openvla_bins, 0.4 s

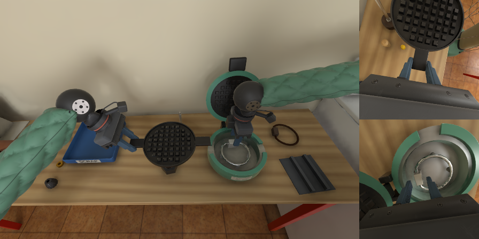R 214 71 629, 6 67 74, -1 75 -67, 38. L -158 82 558, 54 57 63, -1 75 -67, 32. Camera 601, -7 -66 -74

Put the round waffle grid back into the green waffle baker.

154 108 69 127 130 127 0 185 129 136 128 128 128 52
